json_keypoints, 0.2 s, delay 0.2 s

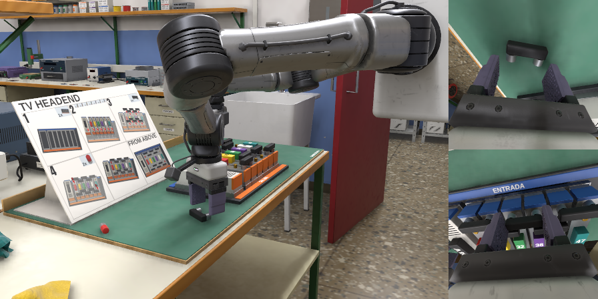R 566 -20 107, 1 0 -100, 1 -100 0, 54. L 417 268 41, 0 0 -100, 90 -44 0, 68. Base. Camera -74 1098 417, 46 -85 -25, -88 -47 -1
{"right": {"points": [565.5, -20.0, 227.2, 565.6, 16.8, 107.2, 566.6, -56.8, 107.2]}, "left": {"points": [417.4, 268.1, 160.8, 456.6, 249.0, 40.7, 377.7, 287.5, 40.9]}, "base": [0.0, 0.0, 0.000]}

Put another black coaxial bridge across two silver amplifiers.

{"right": {"points": [565.9, -20.0, 206.6, 566.2, 12.0, 86.7, 567.0, -51.6, 86.6]}, "left": {"points": [417.7, 267.6, 146.8, 457.0, 248.6, 26.7, 378.1, 287.1, 26.9]}, "base": [0.0, -0.1, 0.000]}
